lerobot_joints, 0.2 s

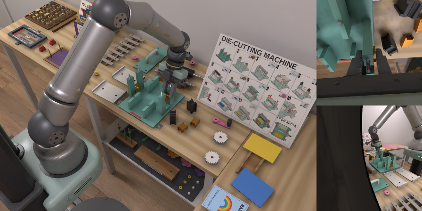R joints 13 40 4 98 -6 63 -6, 498 -91 100, -34 0 -94, 1 -100 0, 25. Torso joints 530. Camera -168 -634 981, 50 45 -74, 63 -78 -5
{"j1.pos": 12.9, "j2.pos": 39.6, "j3.pos": 4.2, "j4.pos": 98.0, "j5.pos": -6.4, "j6.pos": 62.6, "j7.pos": -5.5, "grip.pos": 23, "t1.pos": 530.2}

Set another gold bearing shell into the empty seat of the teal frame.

{"j1.pos": 12.1, "j2.pos": 43.7, "j3.pos": 3.9, "j4.pos": 92.9, "j5.pos": -6.8, "j6.pos": 69.5, "j7.pos": -5.6, "grip.pos": 21, "t1.pos": 530.2}
